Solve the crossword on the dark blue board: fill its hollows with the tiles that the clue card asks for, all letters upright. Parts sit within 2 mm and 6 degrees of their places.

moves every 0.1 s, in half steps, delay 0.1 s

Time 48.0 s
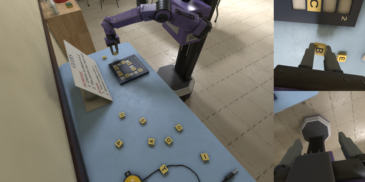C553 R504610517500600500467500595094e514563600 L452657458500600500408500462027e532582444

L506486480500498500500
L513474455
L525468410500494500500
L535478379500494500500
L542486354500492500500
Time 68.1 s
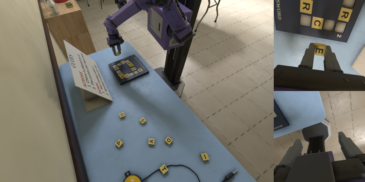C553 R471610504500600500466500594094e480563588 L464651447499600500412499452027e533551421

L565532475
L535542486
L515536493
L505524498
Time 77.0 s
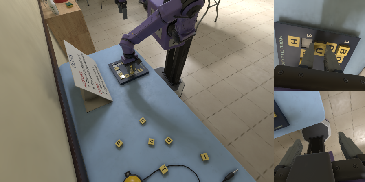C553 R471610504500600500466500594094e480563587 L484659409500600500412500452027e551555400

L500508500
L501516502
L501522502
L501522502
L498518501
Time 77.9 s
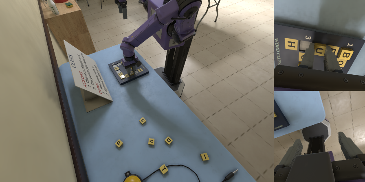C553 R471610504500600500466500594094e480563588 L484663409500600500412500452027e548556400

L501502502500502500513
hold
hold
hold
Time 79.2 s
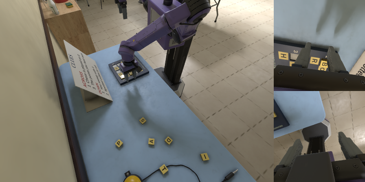C553 R471610504500600500466500594094e480563588 L484656387500600501414500450043e556559394

L523484336499488498500
L533482338498490501500
L545478342498490501500
L554476346498490501500e527536468
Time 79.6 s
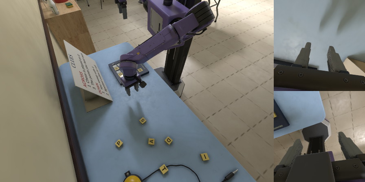C553 R471610504500600500466500594094e480563588 L488653359500600501417500444043e560565387

L564478351497488499500e525538469
L574488353497488499500
L585500357497488499500
L592514362497488499500
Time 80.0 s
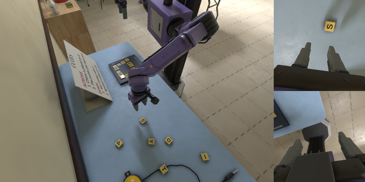C553 R471610504500600500466500594094e480563588 L501650330500600501422500438043e566574380

L598526371499488498500
L603538377500488500500
L604546385498490501500
L599550394497490499500
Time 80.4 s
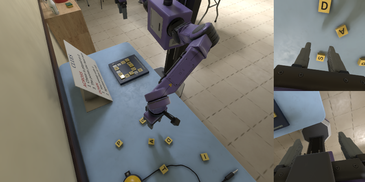C553 R471610504500600500466500594094e480563588 L516655311500600501426501433043e567581376

L580546414
L557538437
L530524465498498501500
hold
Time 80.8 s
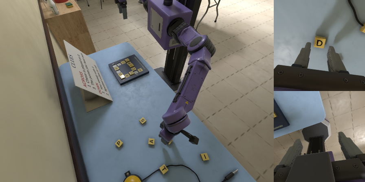C553 R471610504500600500466500594094e480563588 L530662297500600501428501431043e566591372

hold
hold
hold
hold
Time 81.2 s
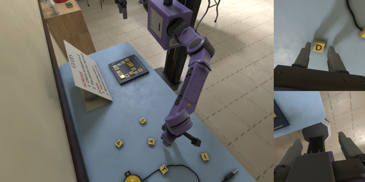C553 R471610504500600500466500594094e480563588 L531663296500600500428500430043e566593371

hold
L501510502
L502520504
L503524503
L503518501
hold
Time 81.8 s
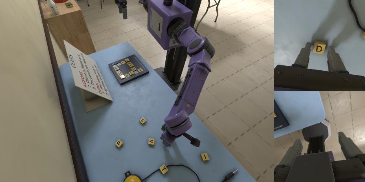C553 R471610504500600500466500594094e480563587 L531666297500600500428500430043e566594371

L498504501
hold
L500500500500500500460
L500498500500500500460
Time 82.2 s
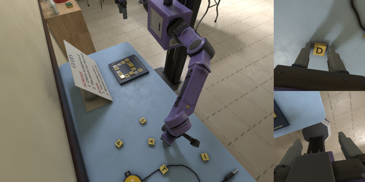C553 R471610504500600500466500594094e480563587 L531667297500600500428500430043e566594371

L500498500500500500463
L500500500
L500490500
L500474500e507496501
L500454500
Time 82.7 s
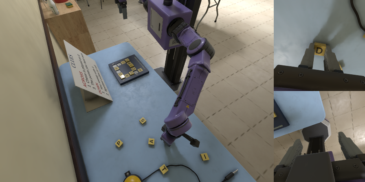C553 R471610504500600500466500594094e480563588 L531667297500600500428500430027e566594371

L501444502
L501450502
L501468502
hold
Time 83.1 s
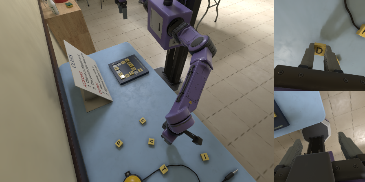C553 R471610504500600500466500594094e480563587 L531659297500600500428500430027e567592372

hold
hold
hold
L486488522499510498500
L471478548499522498500
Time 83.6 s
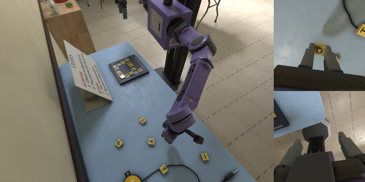C553 R471610504500600500466500594094e480563587 L531657297500600500428500430027e567591372

L446472590500538500500e536438527
L431478621500550500500e521414541
L421486641502556499500e494396555
L420494648502558499500e468392565
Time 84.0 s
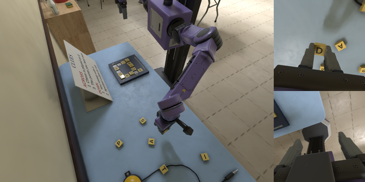C553 R471610504500600500466500594094e480563587 L523653309500600499417500445027e572582376

L418496649503558501500e449398571
L418498649503558501500e436408577
L416496650503558501500e432422579
L414498650502558499500e446444566
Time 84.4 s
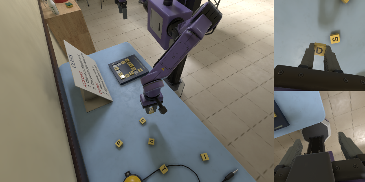C553 R471610504500600500466500594094e480563587 L509652334500600499403500476027e565564388

L412498651502558499500e461462550
L414498650503560501500e470476535
L413498649503560501500e469482529
L413498649503560501500
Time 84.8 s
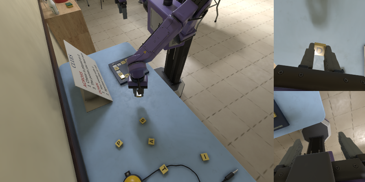C553 R471610504500600500466500594094e480563587 L495652359501600499401501510027e557556398

L412498651502558499500
L412498651503558501500e453500517
L412496651503560501500e446504517
L412496651503560501500
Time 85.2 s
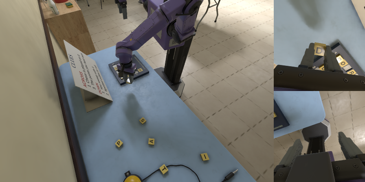C553 R471610504500600500466500594094e480563587 L480651384501600499410501544027e549554402

L412496651503560501500
L412500651503558501500
L415508648503558501500
L420520639503554501500
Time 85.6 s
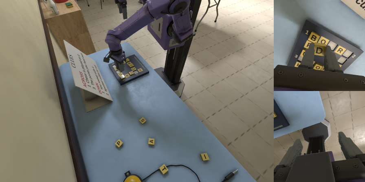C553 R471610504500600500466500594094e480563587 L465651409501600499431501572027e538555407

L439534608503540501500
L460544573503522501500
L481538535
L491526515
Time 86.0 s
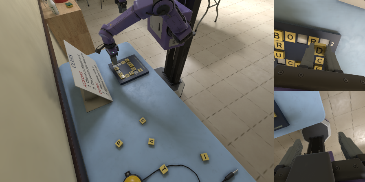C553 R471610505500600500466500594094e480563587 L454655429501600499451501587027e525559414

L495512504501502502500
hold
hold
hold
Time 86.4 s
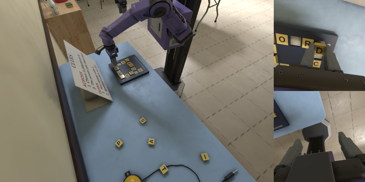C553 R471610504500600500466500594094e480563587 L453659430500600500453500588027e523561414

hold
L501508502
L501514502500498500500
L501520502
L501520502
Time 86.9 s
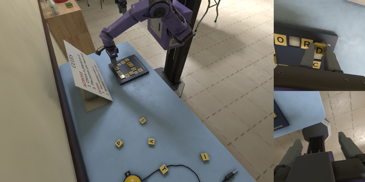C553 R471610504500600500466500594094e480563588 L453660431500600500452500588027e522561414

L501518502
L500514500
L500508500
L500504500
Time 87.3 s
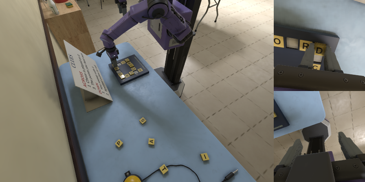C553 R471610504500600500466500594094e480563588 L453663431500600500452500588027e521562414

hold
hold
L500502500500500500513
hold
hold
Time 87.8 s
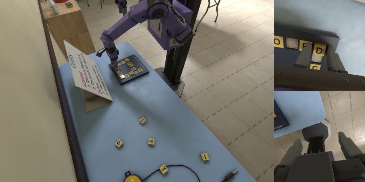C553 R471610504500600500466500594094e480563587 L453664431500600500452500588040e521562414

hold
L502486499
L501466497500498500500
L508450479501494502500
L522448446499488503500
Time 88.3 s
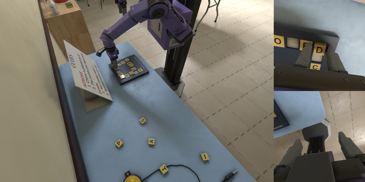C553 R471610504500600500466500594094e480563587 L453662431500600500452500588040e522562414

L538460408499480503500
L551476379498476501500
L556488361498474501503
L559496353496472502500
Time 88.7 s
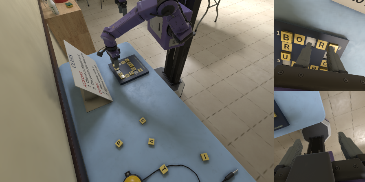C553 R471610505500600500466500594094e480563588 L458654418499600499443500582040e531558409

L561498352496472502500
L561500352496472502500
L561500352496472502500e557506461
L561500352496472502500
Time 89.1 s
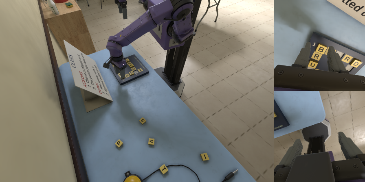C553 R471610504500600500466500594094e480563588 L468653393498600498431500572043e543558399

L561500352496470502500
L560500350496470502500
L562500349495472502500
L562500349494472501500
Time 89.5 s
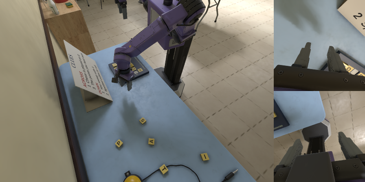C553 R471610504500600500466500594094e480563588 L479654368497600496419499559043e552560393

L562500349494472501500
L562498349496470500500
L562500349496472502500
L562500349495472502500
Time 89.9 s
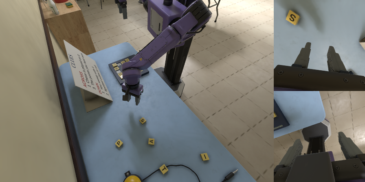C553 R471610504500600500466500594094e480563588 L490654343497600494410500545043e557565387

L562500349494472501500
L562500349494470501500
L559510353494472501500
L556526361494472501500
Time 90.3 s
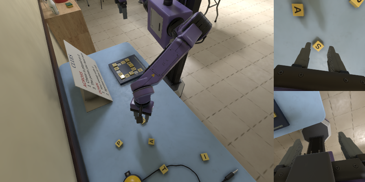C553 R471610504500600500466500594094e480563588 L501654317497600491404500529043e557574380

L546542387496478500500
L532550424496486500500
L515544460
L506526484
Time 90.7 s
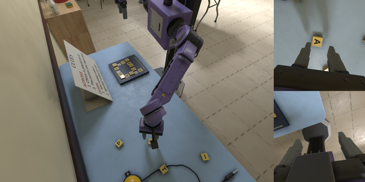C553 R471610504500600500466500594094e480563588 L509660297498599489401500515043e552588374

hold
hold
hold
hold
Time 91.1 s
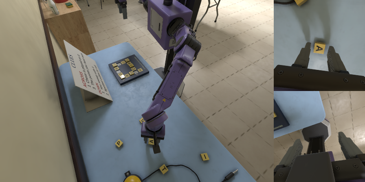C553 R471610504500600500466500594094e480563588 L510663295498599488401500515043e551590373

hold
L498498501
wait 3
L500512500500498500500
L500522500
L500526500
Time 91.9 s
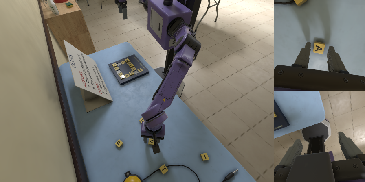C553 R471610504500600500466500594094e480563587 L510663295498599488401500515043e551590373

L500518500
L500510500
hold
hold
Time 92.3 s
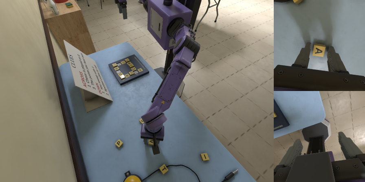C553 R471610504500600500466500594094e480563587 L510667295498599488401500514043e551592373

L500500500500500500460
L500500500500500500460
L500498500500500500472
hold
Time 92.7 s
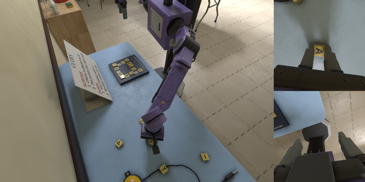C553 R471610504500600500466500594094e480563588 L510667295498599488401500514027e551592373

L500496500
L500482500
L500464500
L500448500
L501442502
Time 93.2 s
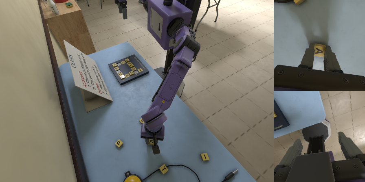C553 R471610504500600500466500594094e480563587 L510665295498599488401500514027e551591373

L501458502
L501478502
hold
hold
